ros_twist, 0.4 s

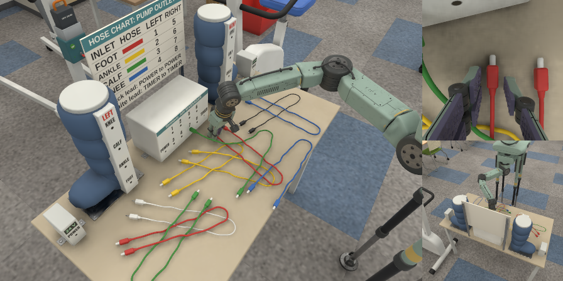R 859 83 23, 22 -5 -97, -23 -97 0, 27. Base. Camera 411 758 913, 37 -54 -76, -81 -59 2

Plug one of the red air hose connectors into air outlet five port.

twist: {linear: {x: 0.000, y: 0.000, z: -0.001}, angular: {x: 0.00, y: 0.00, z: 0.00}}
gripper: {position: 0.006}
cmd_vel: {linear: {x: 0.000, y: 0.000}, angular: {z: 0.000}}
